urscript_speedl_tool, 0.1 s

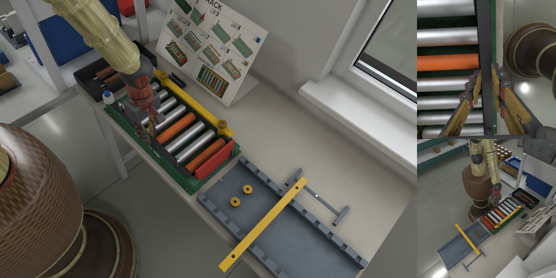R -147 821 547, 0 100 0, -71 0 -70, 19. Camera 1694, 5 84 55, 100 -6 0

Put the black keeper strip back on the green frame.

speedl(in_tool([-0.002, 0.005, -0.003, 0.00, 0.00, 0.00]), a=5)
rq_move(236)
